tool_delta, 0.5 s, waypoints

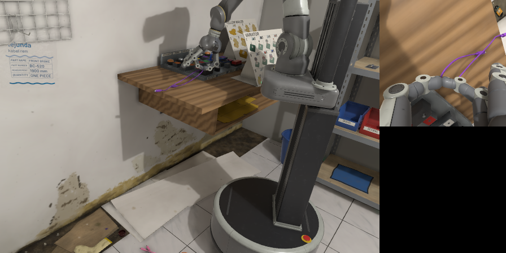R 95 403 1454, -23 97 -4, -96 -23 -16, 0, tips 0 -12 159, 30 106 172, 0 6 161, -30 95 176. Base. Camera 1351, 3 45 89, 100 -7 0

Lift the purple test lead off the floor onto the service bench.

R501435547511500500500t500510494i500503498m500484489r500500500
